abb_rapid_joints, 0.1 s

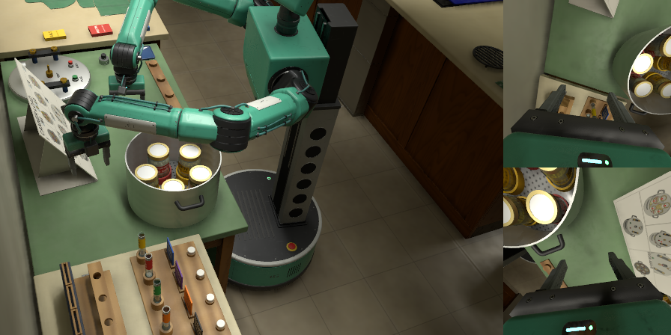R joints 109 7 -107 84 -69 78 163, 582 62 233, 0 0 -100, 100 -1 0, 82. L joints 118 42 -119 69 112 -89 -50, 701 394 311, 0 0 -100, -94 -33 0, 82. Torso joints 587. Base. Camera 614 1454 1392, -24 -66 -71, -97 22 12
T_ROB_R: MoveAbsJ [109.2,7.2,-107.3,84.5,-69.3,78.0,163.0], vmax, fine, tool0;
T_ROB_R: g_MoveTo 81.6;
T_ROB_L: MoveAbsJ [118.2,42.5,-119.5,69.3,112.0,-88.5,-49.5], vmax, fine, tool0;
T_ROB_L: g_MoveTo 81.6;
Set_torso [587.2];
Set_base [0.0,0.0,0.0];

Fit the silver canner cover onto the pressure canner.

T_ROB_L: MoveAbsJ [118.2,42.5,-119.5,69.4,112.0,-88.5,-49.5], vmax, fine, tool0;
Set_base [35.5,-47.7,0.1];
